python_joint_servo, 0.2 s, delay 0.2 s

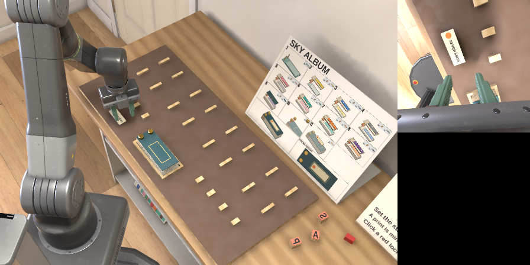R joints -3 36 109 -1 35 153, 443 -49 82, 0 -1 -100, 50 -86 0, 40. Torso joints 473. Base. Camera -429 -420 1208, 59 9 -80, 15 -99 0
arm.servo_j([-0.046, 0.634, 1.899, -0.014, 0.613, 2.672])
arm.gripper.move(0.040)
torso.move(0.473)
base.move(0.000, 0.000, 0.000)

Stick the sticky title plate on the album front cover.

arm.servo_j([-0.125, 0.716, 1.824, -0.004, 0.596, 2.492])
